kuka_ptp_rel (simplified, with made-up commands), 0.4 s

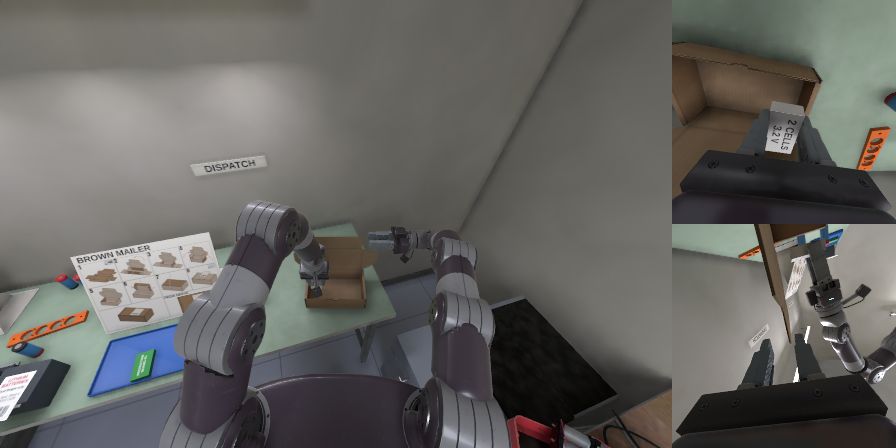R joints 18 80 1 53 -102 -102 48, 576 -129 241, 1 100 0, -100 1 6, 31. L joints -17 36 22 97 -15 14 31, 479 74 120, 19 1 -98, 0 100 1, 40. Torso joints 787. Base. Camera 26 -1 847, 72 1 -69, 1 -100 0

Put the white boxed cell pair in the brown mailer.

R: PTP_REL {A1 0.03, A2 -0.10, A3 0.05, A4 0.12, A5 -0.03, A6 -0.01, A7 -0.10}
L: PTP_REL {A1 -0.55, A2 8.79, A3 4.81, A4 -9.15, A5 -7.86, A6 -4.16, A7 8.53}
L: GRIP(37.2)
